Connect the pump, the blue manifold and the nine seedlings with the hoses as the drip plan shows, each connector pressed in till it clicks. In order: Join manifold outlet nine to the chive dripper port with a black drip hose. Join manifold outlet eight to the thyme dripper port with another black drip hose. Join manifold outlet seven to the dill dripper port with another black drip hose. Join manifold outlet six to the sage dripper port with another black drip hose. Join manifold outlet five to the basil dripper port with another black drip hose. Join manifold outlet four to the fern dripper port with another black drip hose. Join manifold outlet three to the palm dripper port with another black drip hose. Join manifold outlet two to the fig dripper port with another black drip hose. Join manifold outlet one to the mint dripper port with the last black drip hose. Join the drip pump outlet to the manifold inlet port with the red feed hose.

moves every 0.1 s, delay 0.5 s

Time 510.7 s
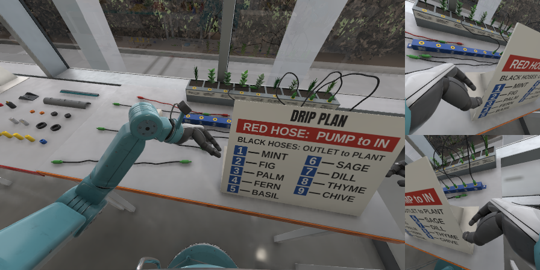C551 R629593288414550487516549586010t515529624i515565625m506543574e634543211 L511592311575550457484451414011t515472624i515435625m506456574e424599272 E500550

R509472512505497501500 L476485501506501502500
R506480523508495503500 L472489500510502502500
R501497531510494503500 L473497501512502503500
R497511531509495502500 L477503503511501504500
R497512520506497501500 L486504503507500503500
hold
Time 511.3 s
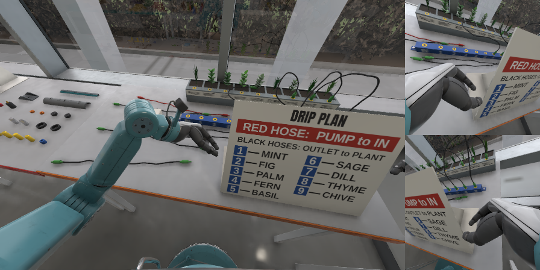C551 R631587289414550487516549586010t515529624i515565625m506543574e634542212 L508590311575551458484452414011t515472624i515435625m506456574e422597273 E500550

hold
hold
L500500500
R500498500 L500498500
R500493500e500492499 L500493499e499492499
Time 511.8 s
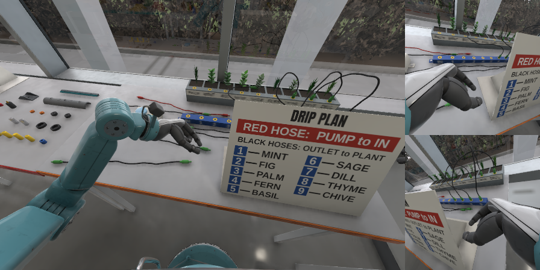C551 R632586301414549487506536593010t515529624i515565625m506543574e635541225 L496589313571562466484467407011t515472624i515435625m506456574e412596270 E500550

R500487499e500484499 L500487499e498485497
R500480499501500500500e500477500 L500481499e499478496
R500476499e500475499 L500476500500500500500e499475497
R500472500e500474499 L500471500e500472500
R500475500e500476500 L500474500e500474499
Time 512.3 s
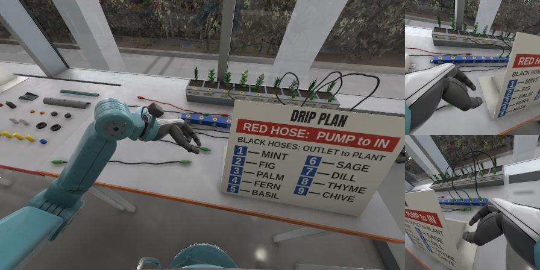C551 R632586302414549487507536593010t515529624i515565625m506543574e635541225 L496589313571562466485467407011t515472624i515435625m506456574e412596270 E500550

R500478500e500478500 L500479500e500476496
R500478501e500478500 L500479500e500476496
R500478501e500478500 L500478500e500476497
R500480500e500480500 L500480500e500477496
R500479500e500480499 L500479500e500477496
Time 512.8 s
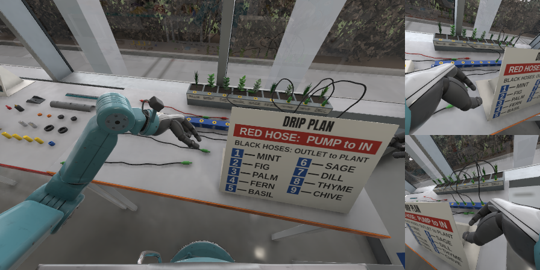C551 R632584305414549488507535594010t515529624i515565625m506543574e635540229 L496587316571562467484468407011t515472624i515435625m506456574e411594274 E500550

R500479500e500479500 L500479500e500477496
R500480500e500479500 L500479500e500476497
R500480500e500480500 L500480500e500477497
R500480501e500480500 L500480501e500478497
R500480501e499481500 L500481501e500478497
